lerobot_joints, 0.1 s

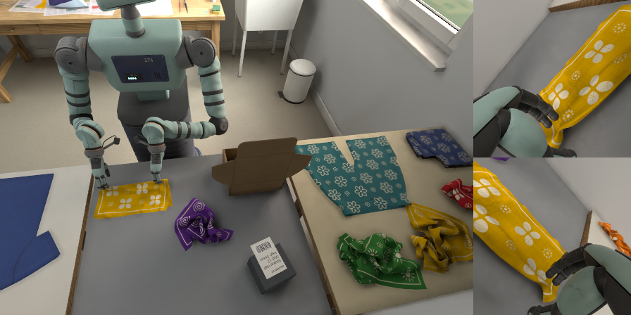R joints 9 18 -17 130 38 -111 63, 408 -183 820, 0 0 -100, 100 -1 0, 40, tips 13 13 105, 17 66 105, 3 65 105. L joints 35 16 -51 116 43 -125 105, 410 16 820, 0 0 -100, -100 1 0, 40, tips 13 -13 104, 18 -66 105, 3 -65 106. Torso joints 236. Base. Camera 988 191 1704, -58 14 -80, 16 99 6
{"right_j1.pos": 9.2, "right_j2.pos": 17.8, "right_j3.pos": -17.4, "right_j4.pos": 129.9, "right_j5.pos": 37.6, "right_j6.pos": -111.3, "right_j7.pos": 63.3, "right_grip.pos": 49, "right_thumb_x.pos": 12.7, "right_thumb_y.pos": 13.2, "right_thumb_z.pos": 104.6, "right_index_x.pos": 17.4, "right_index_y.pos": 65.7, "right_index_z.pos": 105.4, "right_middle_x.pos": 3.2, "right_middle_y.pos": 65.3, "right_middle_z.pos": 105.0, "left_j1.pos": 35.4, "left_j2.pos": 16.3, "left_j3.pos": -50.9, "left_j4.pos": 116.0, "left_j5.pos": 43.0, "left_j6.pos": -124.8, "left_j7.pos": 104.9, "left_grip.pos": 50, "left_thumb_x.pos": 12.7, "left_thumb_y.pos": -12.6, "left_thumb_z.pos": 104.4, "left_index_x.pos": 17.9, "left_index_y.pos": -65.7, "left_index_z.pos": 105.2, "left_middle_x.pos": 3.5, "left_middle_y.pos": -65.5, "left_middle_z.pos": 105.5, "t1.pos": 235.8, "forward.pos": 0.0, "left.pos": 0.0, "turn_left.pos": 0.0}

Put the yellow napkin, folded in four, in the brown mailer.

{"right_j1.pos": 10.2, "right_j2.pos": 16.1, "right_j3.pos": -15.9, "right_j4.pos": 132.0, "right_j5.pos": 40.4, "right_j6.pos": -116.6, "right_j7.pos": 64.1, "right_grip.pos": 49, "right_thumb_x.pos": 12.9, "right_thumb_y.pos": 12.9, "right_thumb_z.pos": 104.7, "right_index_x.pos": 17.4, "right_index_y.pos": 65.7, "right_index_z.pos": 105.4, "right_middle_x.pos": 3.3, "right_middle_y.pos": 65.4, "right_middle_z.pos": 105.0, "left_j1.pos": 35.6, "left_j2.pos": 15.0, "left_j3.pos": -49.2, "left_j4.pos": 117.8, "left_j5.pos": 45.9, "left_j6.pos": -129.7, "left_j7.pos": 106.0, "left_grip.pos": 50, "left_thumb_x.pos": 12.6, "left_thumb_y.pos": -12.3, "left_thumb_z.pos": 104.6, "left_index_x.pos": 17.9, "left_index_y.pos": -65.8, "left_index_z.pos": 105.9, "left_middle_x.pos": 3.5, "left_middle_y.pos": -65.8, "left_middle_z.pos": 105.7, "t1.pos": 235.9, "forward.pos": 0.0, "left.pos": -0.1, "turn_left.pos": 0.0}
